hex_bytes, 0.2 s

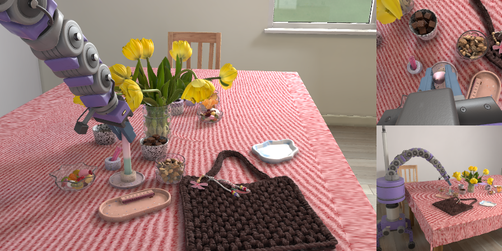R -169 396 1004, 29 84 47, 85 1 -53, 24. Base. Camera 534, 0 34 94, 100 0 0

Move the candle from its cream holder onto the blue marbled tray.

80B7F97EE78A7FE8B2CFF800800800
